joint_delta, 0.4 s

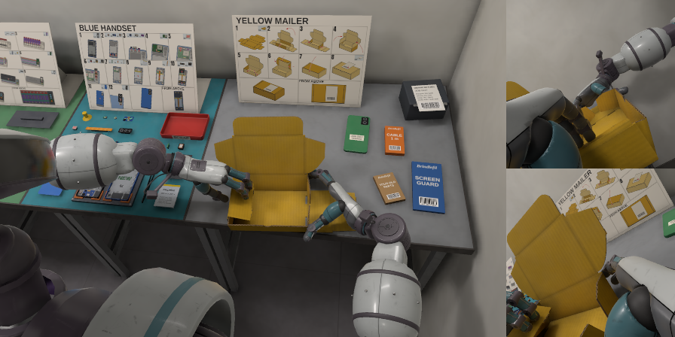R joints 21 31 0 95 102 -64 0, 594 -221 34, -21 92 -34, 97 23 0, 119, tips 21 -45 130, 30 160 131, 5 161 131. L joints 73 48 -81 112 89 -23 -34, 567 -30 54, 10 -41 -91, -20 88 -42, 48, tips 22 -29 152, 30 -96 154, 6 -98 154. Torso joints 494. Base. Camera 22 -358 986, 55 25 -79, 29 -95 -10

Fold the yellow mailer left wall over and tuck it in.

R495497497509494506504500t501513511i500488511m500488511 L502497495495488493512496t500500500i500505500m500502500 B500500500
